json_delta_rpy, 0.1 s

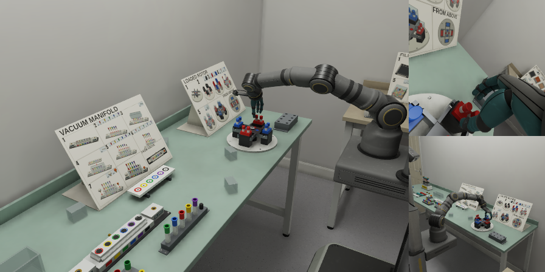R 598 -65 916, -1 -5 -100, 2 -100 5, 45, tips 12 10 105, 20 68 105, 5 68 105. Base. Camera 2 1340 1523, 48 -76 -43, -85 -53 -1

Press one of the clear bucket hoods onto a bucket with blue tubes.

{"arm": {"position": {"x": -4.4, "y": 18.6, "z": 4.6}, "rotation": {"roll": 0.0, "pitch": -0.1, "yaw": 5.7}}}
